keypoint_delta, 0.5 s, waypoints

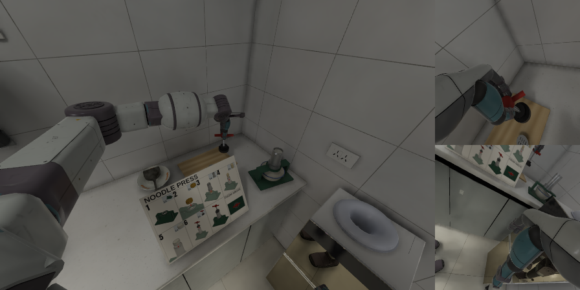R 353 729 26, 0 100 -1, -29 1 96, 119, tips 21 -14 152, 30 130 154, 6 130 154. L 40 514 749, 1 100 1, -3 1 -100, 28, tips 21 -32 153, 31 -81 155, 6 -82 154. Base. Head 18 38. Camera 755, 0 62 78, 100 0 0

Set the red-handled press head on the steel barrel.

R500500500t500500500i500500500m500500500 L661412437506500514491501484t504474492i498517494m500509497 B500500500
